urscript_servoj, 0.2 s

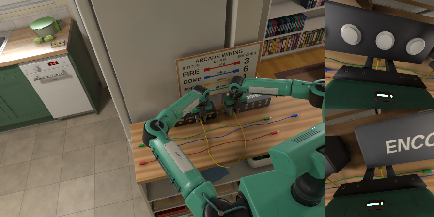R joints 95 16 -104 70 -81 80 -127, 700 -57 37, 0 1 -100, 0 -100 -1, 32. L joints 97 24 -107 75 -80 78 -131, 699 134 36, 0 0 -100, 0 -100 0, 32. Torso joints 619. Base. Camera -211 376 1130, 70 -3 -72, -18 -98 -13
servoj([1.6630, 0.2724, -1.8142, 1.2219, -1.4064, 1.3881, -2.2197]) # right
rq_move(181) # right
servoj([1.7013, 0.4189, -1.8750, 1.3151, -1.3961, 1.3576, -2.2781]) # left
rq_move(181) # left
set_torso([0.619])
set_base([0.000, 0.000, 0.0000])

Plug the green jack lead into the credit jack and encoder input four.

servoj([1.6725, 0.2791, -1.8118, 1.2372, -1.4020, 1.3945, -2.1946]) # right
servoj([1.7109, 0.4262, -1.8723, 1.3311, -1.3925, 1.3647, -2.2616]) # left
set_base([0.000, 0.000, 0.0001])
